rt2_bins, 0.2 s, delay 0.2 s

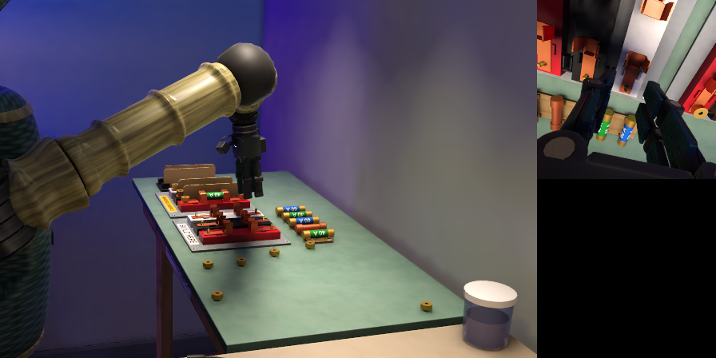R 754 295 95, 12 -2 -99, 11 99 0, 37. Base. Camera -19 -1398 621, 42 87 -26, 90 -43 3

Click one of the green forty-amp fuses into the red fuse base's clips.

0 162 120 123 126 94 134 171 128 128 128
